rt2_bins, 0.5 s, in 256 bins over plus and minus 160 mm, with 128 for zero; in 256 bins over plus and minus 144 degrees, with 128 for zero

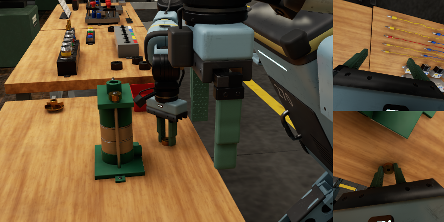R 385 -183 14, 0 0 -100, 64 -77 0, 28. L 419 458 327, 0 0 -100, 0 100 0, 110. Base. Camera 520 867 516, -12 -92 -37, -99 13 -1

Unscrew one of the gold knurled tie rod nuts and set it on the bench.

0 128 128 130 128 128 128 157 128 128 128 128 128 128 0 128 128 128
